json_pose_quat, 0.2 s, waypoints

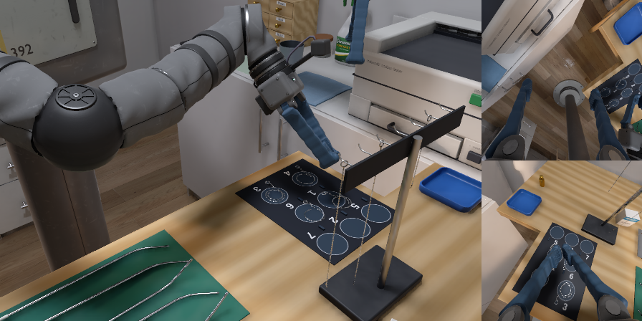R 535 198 89, 68 3 -73, 31 -92 25, 2. L 444 466 189, 0 0 -100, 44 -90 0, 124. Camera 786 -373 477, -51 67 -54, 80 60 -1
{"right": {"position": [0.535, 0.198, 0.089], "rotation": [0.063, 0.910, 0.193, 0.362], "gripper": 0.002}, "left": {"position": [0.444, 0.466, 0.189], "rotation": [0.002, -0.975, -0.224, -0.001], "gripper": 0.124}}

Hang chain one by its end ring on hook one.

{"right": {"position": [0.529, 0.219, 0.029], "rotation": [-0.067, 0.948, 0.090, 0.298], "gripper": 0.006}, "left": {"position": [0.444, 0.465, 0.190]}}
